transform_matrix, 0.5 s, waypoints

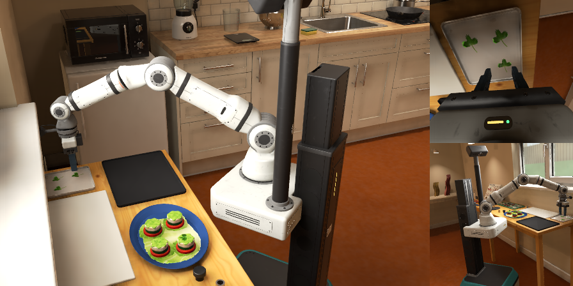R 669 324 58, -1 -1 -100, 76 -65 0, 46. Base. Camera -535 1289 870, 47 -76 -45, -85 -52 -1
matrix: 0.647 0.763 -0.014 0.669 0.763 -0.647 -0.010 0.324 -0.017 -0.004 -1.000 0.058; gripper: 0.046
base: 0.000 0.000 0.000

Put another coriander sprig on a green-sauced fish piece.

matrix: 0.647 0.762 -0.006 0.674 0.762 -0.647 -0.011 0.318 -0.013 0.002 -1.000 0.019
